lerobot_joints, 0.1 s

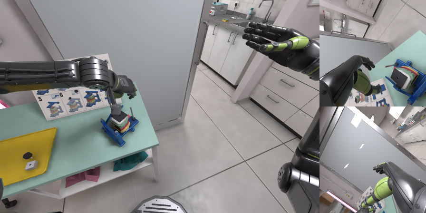R joints 36 34 16 114 90 -64 68, 473 -228 461, 10 99 10, 99 -11 12, 96, tips 15 -12 123, 21 106 124, 4 106 125, -13 107 122, -28 104 102. L joints 113 51 -108 122 64 -66 17, 485 194 207, 31 46 -84, -65 74 17, 57, tips 15 -11 125, 24 -83 126, 6 -83 126, -10 -40 66, -21 -39 60. Torso joints 448. Base. Camera 103 5 567, 69 5 -73, 7 -100 0
{"right_j1.pos": 36.5, "right_j2.pos": 33.5, "right_j3.pos": 16.0, "right_j4.pos": 113.7, "right_j5.pos": 89.8, "right_j6.pos": -64.3, "right_j7.pos": 68.1, "right_grip.pos": 100, "right_thumb_x.pos": 14.9, "right_thumb_y.pos": -12.0, "right_thumb_z.pos": 123.1, "right_index_x.pos": 21.1, "right_index_y.pos": 105.6, "right_index_z.pos": 124.2, "right_middle_x.pos": 3.9, "right_middle_y.pos": 106.3, "right_middle_z.pos": 125.3, "right_ring_x.pos": -12.5, "right_ring_y.pos": 106.7, "right_ring_z.pos": 121.6, "right_little_x.pos": -28.1, "right_little_y.pos": 104.4, "right_little_z.pos": 102.2, "left_j1.pos": 112.6, "left_j2.pos": 50.9, "left_j3.pos": -108.2, "left_j4.pos": 122.4, "left_j5.pos": 63.8, "left_j6.pos": -65.7, "left_j7.pos": 17.1, "left_grip.pos": 60, "left_thumb_x.pos": 15.0, "left_thumb_y.pos": -10.9, "left_thumb_z.pos": 124.8, "left_index_x.pos": 23.5, "left_index_y.pos": -83.2, "left_index_z.pos": 125.6, "left_middle_x.pos": 6.0, "left_middle_y.pos": -83.1, "left_middle_z.pos": 125.6, "left_ring_x.pos": -10.0, "left_ring_y.pos": -40.1, "left_ring_z.pos": 66.1, "left_little_x.pos": -21.4, "left_little_y.pos": -39.4, "left_little_z.pos": 59.7, "t1.pos": 447.7, "forward.pos": 0.0, "left.pos": 0.0, "turn_left.pos": 0.0}

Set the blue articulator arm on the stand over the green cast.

{"right_j1.pos": 36.3, "right_j2.pos": 33.5, "right_j3.pos": 16.1, "right_j4.pos": 113.7, "right_j5.pos": 89.8, "right_j6.pos": -64.3, "right_j7.pos": 68.0, "right_grip.pos": 100, "right_thumb_x.pos": 14.9, "right_thumb_y.pos": -12.0, "right_thumb_z.pos": 123.1, "right_index_x.pos": 21.1, "right_index_y.pos": 105.6, "right_index_z.pos": 124.2, "right_middle_x.pos": 3.9, "right_middle_y.pos": 106.3, "right_middle_z.pos": 125.3, "right_ring_x.pos": -12.6, "right_ring_y.pos": 106.7, "right_ring_z.pos": 121.6, "right_little_x.pos": -28.2, "right_little_y.pos": 104.3, "right_little_z.pos": 102.2, "left_j1.pos": 113.7, "left_j2.pos": 46.4, "left_j3.pos": -109.2, "left_j4.pos": 120.0, "left_j5.pos": 64.4, "left_j6.pos": -74.1, "left_j7.pos": 30.5, "left_grip.pos": 60, "left_thumb_x.pos": 15.1, "left_thumb_y.pos": -10.3, "left_thumb_z.pos": 124.8, "left_index_x.pos": 23.6, "left_index_y.pos": -82.5, "left_index_z.pos": 125.6, "left_middle_x.pos": 6.0, "left_middle_y.pos": -83.3, "left_middle_z.pos": 125.6, "left_ring_x.pos": -10.1, "left_ring_y.pos": -40.1, "left_ring_z.pos": 65.4, "left_little_x.pos": -21.1, "left_little_y.pos": -39.4, "left_little_z.pos": 59.8, "t1.pos": 448.2, "forward.pos": -0.1, "left.pos": 0.0, "turn_left.pos": 0.0}
